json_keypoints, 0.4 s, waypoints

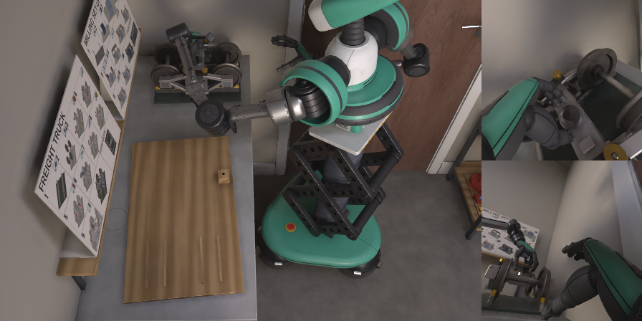R 363 -97 91, 70 69 -15, 29 -9 95, 96, tips 15 -12 123, 21 106 124, 4 106 125, -13 107 122, -28 104 102. L 579 125 131, 1 -6 -100, -48 88 -5, 46, tips 15 -16 124, 24 -77 125, 7 -77 125, -10 -41 64, -22 -39 59. Base. Camera -401 1117 1299, 37 -48 -79, -79 -61 -1
{"right": {"points": [278.6, -180.4, 108.2, 346.4, -91.8, 35.3, 379.8, -102.2, 145.9], "thumb": [14.9, -12.1, 123.0], "index": [21.1, 105.7, 124.2], "middle": [4.0, 106.4, 125.3], "ring": [-12.5, 106.7, 121.6], "little": [-28.1, 104.4, 102.2]}, "left": {"points": [578.4, 131.6, 251.0, 563.5, 154.1, 129.5, 595.1, 95.8, 132.9], "thumb": [15.1, -15.7, 124.0], "index": [23.8, -77.3, 125.1], "middle": [6.5, -77.0, 125.1], "ring": [-9.9, -41.1, 64.5], "little": [-21.7, -39.4, 58.5]}, "base": [0.0, 0.0, 0.000]}

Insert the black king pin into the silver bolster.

{"right": {"points": [278.7, -180.3, 108.1, 346.5, -91.8, 35.2, 379.9, -102.2, 145.8], "thumb": [14.9, -12.0, 123.1], "index": [21.1, 105.6, 124.3], "middle": [3.9, 106.3, 125.3], "ring": [-12.6, 106.7, 121.6], "little": [-28.1, 104.3, 102.2]}, "left": {"points": [573.4, 126.7, 311.6, 558.7, 148.9, 190.0, 589.9, 91.3, 193.5], "thumb": [14.9, -16.1, 124.0], "index": [23.7, -77.5, 125.1], "ring": [-9.9, -40.1, 65.8], "little": [-21.4, -39.4, 58.7]}, "base": [0.0, 0.1, 0.000]}
